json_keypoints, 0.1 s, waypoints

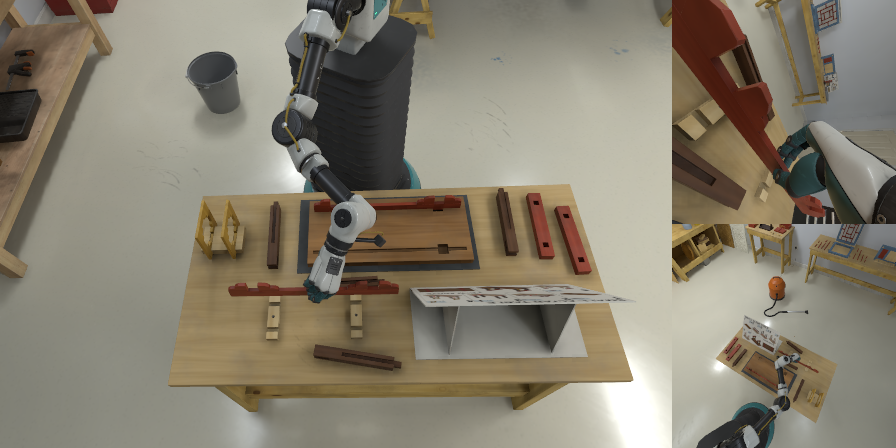R 305 -778 100, -48 -29 -83, 51 -86 1, 5, tips 15 36 124, 24 55 126, 6 55 125, -10 42 56, -21 39 53. Base. Camera 634 -1102 1156, -31 42 -85, 86 51 -6
{"arm": {"points": [362.0, -743.3, 199.8, 298.4, -767.1, 100.1, 310.9, -788.5, 100.3], "thumb": [15.1, 35.6, 123.9], "index": [24.3, 55.3, 125.6], "middle": [6.1, 55.3, 125.0], "ring": [-10.4, 42.2, 56.3], "little": [-21.1, 39.2, 53.2]}, "base": [0.0, 0.0, 0.000]}

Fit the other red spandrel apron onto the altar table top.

{"arm": {"points": [388.0, -690.1, 235.2, 324.8, -715.3, 135.8, 335.0, -732.5, 135.7], "thumb": [17.1, 54.3, 117.0], "index": [21.7, 44.8, 121.6], "middle": [5.4, 45.7, 120.2], "ring": [-10.7, 42.5, 55.7], "little": [-20.4, 39.1, 53.7]}, "base": [0.3, 0.2, 0.000]}
